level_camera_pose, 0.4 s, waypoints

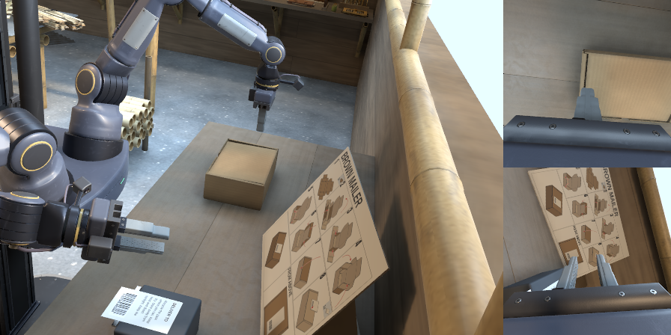R -89 519 706, 97 18 16, 21 -95 -23, 31. L 101 552 1350, 0 100 0, -19 0 -98, 0. Base. Camera 691, 6 45 89, 99 -13 0
R478630427597518516521405477031 L525638587500600500481500402000 B500500500

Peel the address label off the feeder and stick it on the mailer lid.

R463635409587513548517401497031 L526638588501600500481500402000
